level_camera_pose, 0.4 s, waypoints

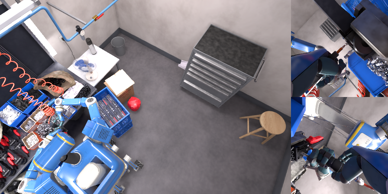R -838 1386 343, -58 22 -79, 81 0 -59, 33, tips 15 23 124, 21 72 125, 4 71 125. L -852 1444 395, -22 3 97, -98 -1 -22, 0, tips 35 -64 103, 20 -37 68, 5 -34 70. Base. Camera 1559, -1 91 42, 100 1 0
R291847336442522421581500441033t500500500i500500500m500500500 L287861349478503597402499478000t500500500i500500500m500500500 B500500500

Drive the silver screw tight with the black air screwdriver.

R291847336443522421581500441018t502528491i500484496m500489496 L287862349479502598402500479000t500498499i500490492m501492483
